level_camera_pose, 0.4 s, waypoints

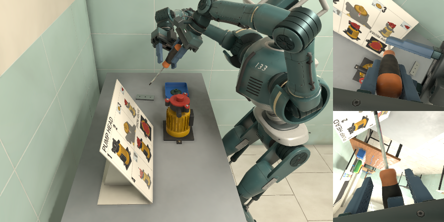R 13 425 877, 6 54 -84, 76 51 39, 56. L 36 402 877, -52 85 8, -29 -26 92, 29. Base. Camera 808, 2 59 80, 100 -3 0
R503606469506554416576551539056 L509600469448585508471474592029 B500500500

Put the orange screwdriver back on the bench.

R503606469507554416576551540007 L509600469448585508471474592000 B501500500
